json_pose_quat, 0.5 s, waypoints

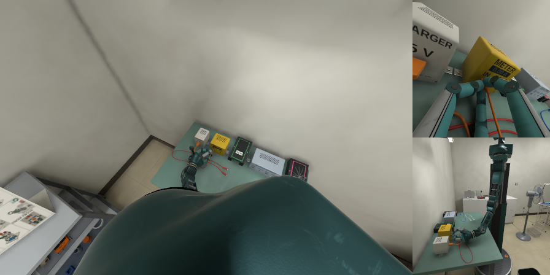R 401 -326 44, 3 -99 -14, -99 -4 9, 0, tips 0 -2 148, 9 5 151, -9 5 150. Base. Head -38 57. Camera 86 -44 858, 43 -33 -84, -61 -79 0
{"arm": {"position": [0.401, -0.326, 0.044], "rotation": [0.477, 0.567, -0.501, 0.448], "gripper": 0.000, "thumb": [0.000, -0.002, 0.148], "index": [0.009, 0.005, 0.151], "middle": [-0.009, 0.005, 0.150]}, "base": [0.000, 0.000, 0.000], "head": [-0.662, 0.995]}

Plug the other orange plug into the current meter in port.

{"arm": {"position": [0.405, -0.333, 0.045], "gripper": 0.013, "thumb": [0.000, 0.012, 0.139], "index": [-0.015, -0.009, 0.133], "middle": [0.014, -0.008, 0.133]}, "base": [0.000, 0.000, 0.001]}
